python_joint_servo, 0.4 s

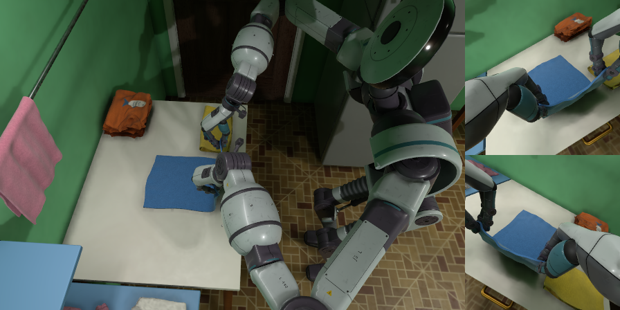R joints 128 49 -109 128 60 -62 86, 608 -71 922, -18 16 -97, 98 10 -17, 0, tips 21 43 154, 27 63 155, 7 62 154. L joints 107 57 -84 128 61 -72 73, 608 119 925, -20 -16 -97, -98 10 19, 0, tips 20 -47 154, 31 -62 154, 5 -62 155. Torso joints 415. Base. Camera 518 735 1963, 3 -59 -81, -100 -7 1
right.servo_j([2.228, 0.856, -1.899, 2.232, 1.051, -1.091, 1.504])
right.gripper.move(0.000)
right.move_thumb(0.021, 0.043, 0.154)
right.move_index(0.027, 0.063, 0.155)
right.move_middle(0.007, 0.062, 0.154)
left.servo_j([1.867, 0.993, -1.473, 2.235, 1.066, -1.255, 1.266])
left.gripper.move(0.000)
left.move_thumb(0.020, -0.047, 0.154)
left.move_index(0.031, -0.062, 0.154)
left.move_middle(0.005, -0.062, 0.155)
torso.move(0.415)
base.move(0.000, 0.000, 0.000)

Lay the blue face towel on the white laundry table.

right.servo_j([2.207, 0.816, -1.912, 2.102, 1.150, -1.034, 1.401])
right.gripper.move(0.001)
right.move_thumb(0.025, 0.075, 0.142)
right.move_index(0.029, 0.042, 0.146)
right.move_middle(0.007, 0.054, 0.150)
left.servo_j([1.863, 0.944, -1.494, 2.103, 1.143, -1.223, 1.186])
left.move_thumb(0.025, -0.076, 0.142)
left.move_index(0.029, -0.045, 0.146)
left.move_middle(0.007, -0.052, 0.150)
torso.move(0.417)
